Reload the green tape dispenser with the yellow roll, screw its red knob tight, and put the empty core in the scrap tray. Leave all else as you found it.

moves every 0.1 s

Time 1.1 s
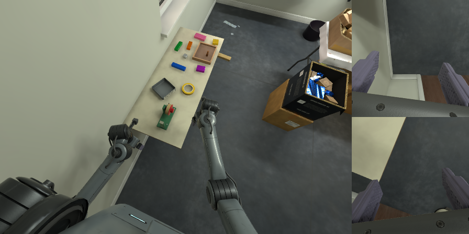C569 R538695318499600501597501525094e540636228 L441689284501600500584499445094e403642207

hold
B501499502
B502495506
B504490512
B506486519
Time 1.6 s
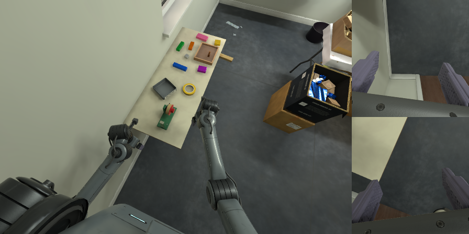C568 R536697324499600501597501526094e538638234 L438691290501600500584499446094e400644213

B508481525
B510476531
B512472536
B514469542
B516465547
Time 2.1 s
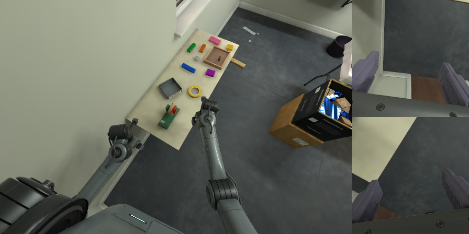C567 R542697323499600501597501526094e543637232 L445690288501600500584499446094e406643212

B518461552
B520457557
B521454562
B523451566
B524449569
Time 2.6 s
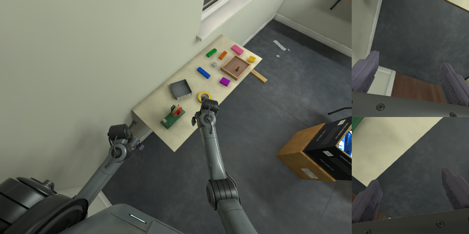C568 R538698323499600501596501527094e539638232 L441691287501600500585499447094e402644211

B526446572
B527444575
B528442577
B529441579
B530440582
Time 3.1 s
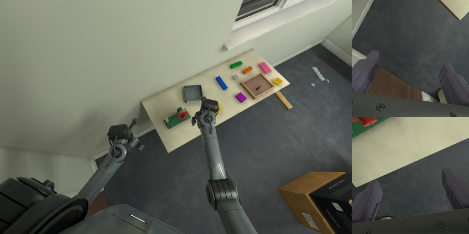C568 R538699324499600500596501528094e540639232 L442692287501600500585499448094e403645211

B530439583
B530438583
B530439583
B530439583
B530439582
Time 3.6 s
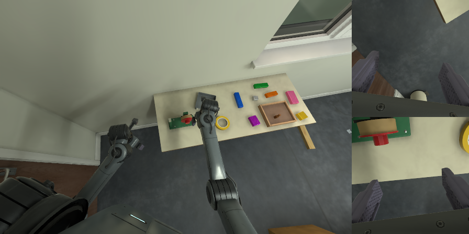C568 R539698324499600501596501528094e541638232 L443691287501600500586499448094e404644210

B529440581
B529441579
B528443577
B527445575
B526446572
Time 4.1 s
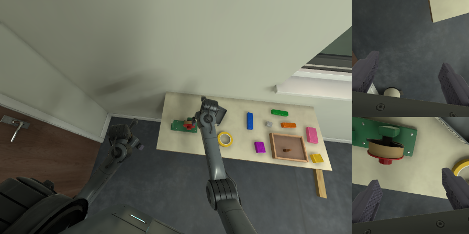C568 R543698324499600501596501528094e545639233 L446692288501600500585499448094e408645211

B524449568
B522452565
B521455561
B520458556
B518461551
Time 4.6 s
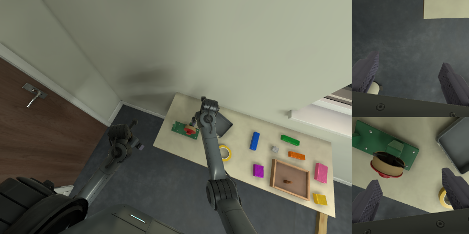C568 R542696325499600501596501527094e544636234 L445689289501600500585499447094e407642212

B515465546
B513469541
B512473536
B510478530
B508483524
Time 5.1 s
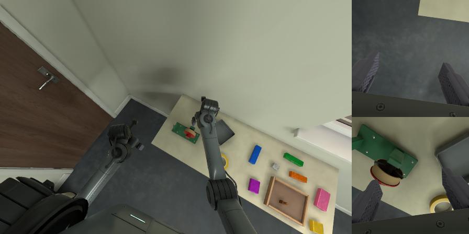C568 R539699321499600501596501526094e541640230 L442693286501600500584499446094e404646208

B505487517
B503491511
B502495506
hold
hold
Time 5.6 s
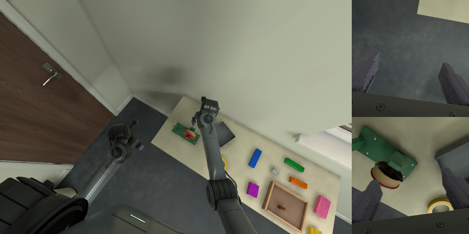C568 R539696322499600501597501525094e541637232 L441690288501600500584499445094e404643210

hold
hold
hold
R501500499502495499500 L503501501504504500500
R501501497504490498500 L507503501508510500500
R503502494507483497500 L512506501513517501500
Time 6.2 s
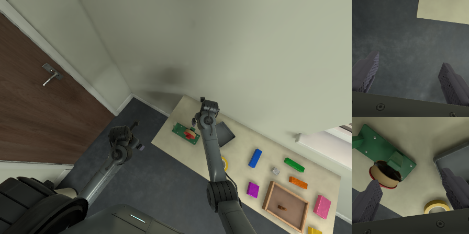C568 R539696321500600504595499533094e541638230 L443691288501600506580503440094e404642208

R504502493509477496500 L516507503518523502500
R504501493510474495500 L517507502520527503500
R504501493510474494500 L517506502520529504500
R503502493510474493500 L518504503519531507500e480486487
R503502493510474493500 L518503502519531509500e463487507
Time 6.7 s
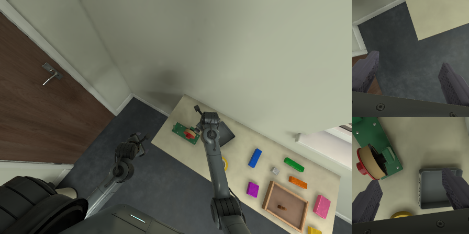C568 R541697317504597523568480571094e546645215 L452694290506592539539534414094e401636195

R502501493510474493500 L515503503519531510500
R503501491510474492500 L517504500518531512500
R504501491510474491500 L517504500518531514500
R503500492510474491500e519504476 L515503501518531516500
R502500492509474490500 L515502501518530518500
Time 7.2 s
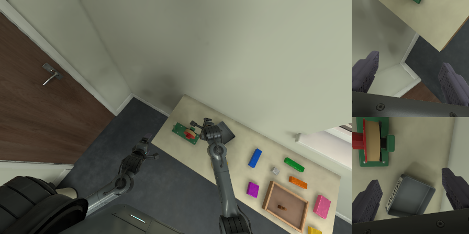C568 R543698313503590543521457588094e554649200 L461696291516576563475564428094e388632202

R502501491509474489500 L515502500519529519500
R503501491510475488500 L515502500519528520500
R502501490510475488500 L515502499519528522500
R502500490510476487500 L515502499519527524500
R501499490510476486500 L514502499519526525500e499505516
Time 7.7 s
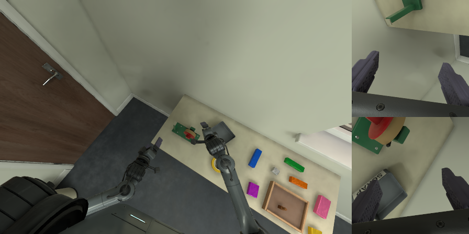C568 R544698308498580560467443576094e571647189 L469697290526559576422560481094e385633209

R502499490510477485500 L514502499520524526500e501505516
R502500490511477484500 L514501499521523527500e504506513
R502500489511478483500 L514501498521522528500
R501500488511479482500 L514501498521521529500
R501499489511480481500 L513501499521520530500
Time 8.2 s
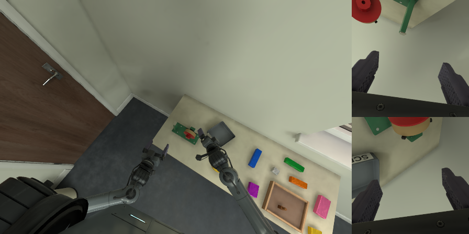C568 R544697302493568573423449540094e587639182 L477698290535543583407508535094e387636216

R501499488511481480500 L514501498521519530500
R501499488512482479500 L513501498522518531500
R501500487512483478500e512492494 L513502497522517532500
R501500487512485477500e509493495 L513501497522516532500
R501499488512486477500e505496494 L514501498523515532500
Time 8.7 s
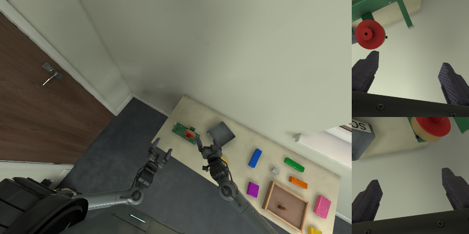C568 R545697295492554584402482502094e595634178 L484698288542530586439439551094e391640222

R500499487511487476500 L513501498524513533500
R500499486511489475500 L513501497523512534500
R500498486512490474500 L513501496523511534500
R500498486511491473500 L512501497524511534500e514506512
R501498486511493473500 L513501497524510534500e514506513
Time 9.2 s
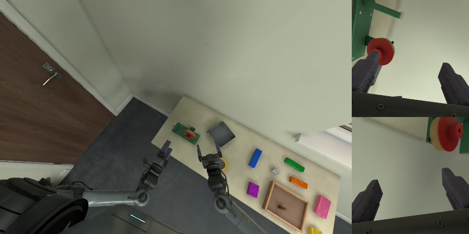C568 R545696287495538592407532482094e594634175 L491699287546519587503402520094e399644228

R500499486511494473500 L512501498524509534500
R499499486510495472500 L512501497524508535500
R499498486509496472500 L512501496524507535500
R499498485508497472500 L513500497525506534500e514505498
R499497485508498472500 L513500497525506534500e514504496
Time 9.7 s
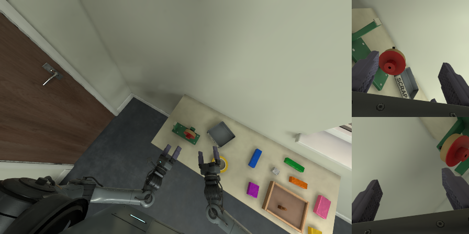C568 R545695279502521598439578484094e590637172 L498699285549510586563427473094e407647230

R499497485509499471500 L512501496525505535500e513503495
R498498485509499471500 L512501497525504535500e514503498
R498498484507499472500 L512501496525504533500
R498497486506500474500 L511500496523503530500
R498498490505500481500 L508500498517502522500
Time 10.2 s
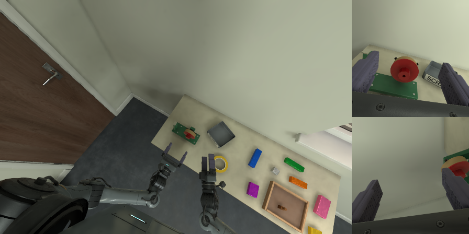C568 R544693270507504600489599497094e584640171 L505700283552502585585497448094e415649230

R498499493504499488500e492503494 L505500499511501514500
R499500497502500494500e495501493 L502500499505501507500
L501500499
hold
hold
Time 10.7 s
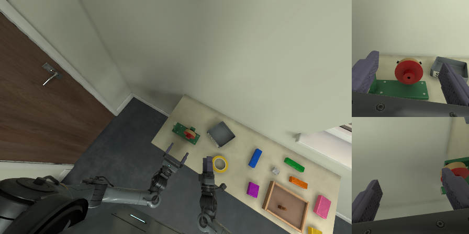C568 R543693269507500600500600500094e581641169 L506699283553500585584514447094e416649231

hold
R500505500e501504500 L500505500e501505500
R500513500e501512500 L500513500e501513500
R500520500e500519500 L500520500e502519499
R500524500e498521500 L500524500e504521498
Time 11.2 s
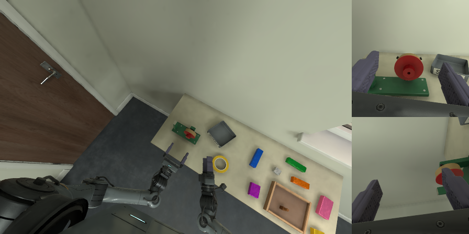C568 R543698269506500600500600500094e581645170 L506704283553500585584513447094e417653231

R500523500e498521500 L500523500e503520499
R499521500e499520500 L500521500e502520499
R499519500e501519500 L500518500e500520500
R500513500e505517499 L500513500e495519502
Re506509498 Le496511502
